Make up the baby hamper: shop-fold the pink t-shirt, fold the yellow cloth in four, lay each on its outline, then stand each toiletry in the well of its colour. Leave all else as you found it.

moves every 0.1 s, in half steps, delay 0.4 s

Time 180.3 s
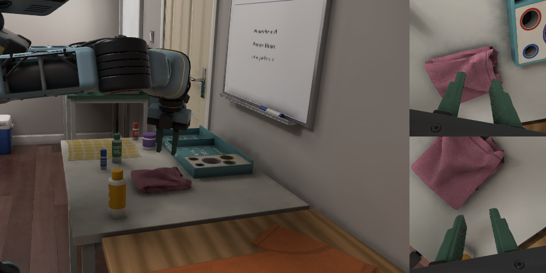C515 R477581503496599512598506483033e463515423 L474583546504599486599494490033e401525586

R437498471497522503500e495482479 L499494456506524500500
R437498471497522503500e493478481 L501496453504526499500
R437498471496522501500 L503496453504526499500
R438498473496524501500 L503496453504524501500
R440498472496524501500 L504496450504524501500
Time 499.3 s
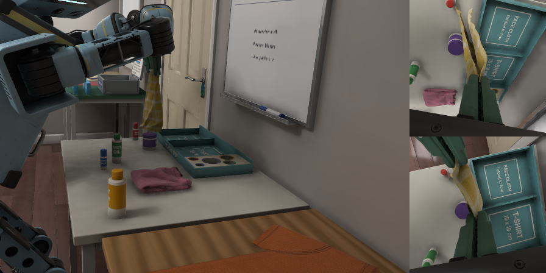C515 R455540624507596527591483537003e464503535 L445542641528594478591482538002e359520666

R500532500 L500532500
R499532498 L500532500
R499528498 L500528500
R500520500 L500522500
R500514500 L500514500
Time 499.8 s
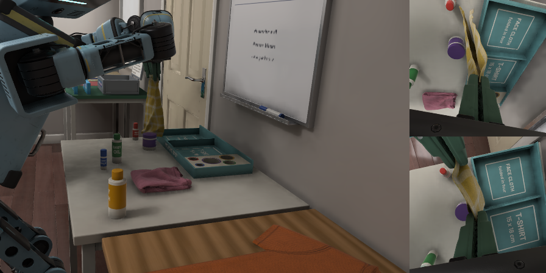C515 R455546624507596527591483537003e465506535 L445547641527594478591482538002e358523667

R500508500 L501506502
hold
L500500500
hold
hold
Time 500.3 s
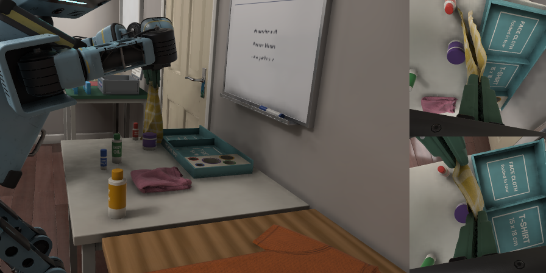C515 R455552624507596527591483537003e466510534 L445554641527594478591482538002e357526668

hold
hold
hold
hold
hold
